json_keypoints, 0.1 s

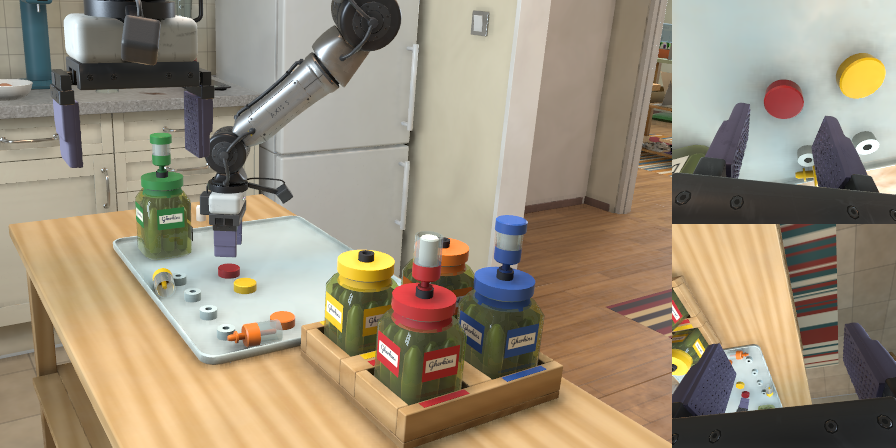R 518 10 1190, 0 0 -100, 0 -100 0, 94. L -49 309 866, 0 0 -100, 87 -50 0, 56. Base. Camera 1127 -144 1330, -82 47 -32, 49 87 4
{"right": {"points": [517.5, 9.8, 1310.2, 517.6, 66.7, 1190.2, 517.5, -47.3, 1190.2]}, "left": {"points": [-49.3, 309.4, 986.2, -16.4, 290.2, 866.2, -82.0, 327.9, 866.1]}, "base": [0.0, 0.0, 0.000]}

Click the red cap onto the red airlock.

{"left": {"points": [-49.3, 310.2, 964.2, -16.6, 291.2, 844.2, -82.2, 328.9, 844.2]}}
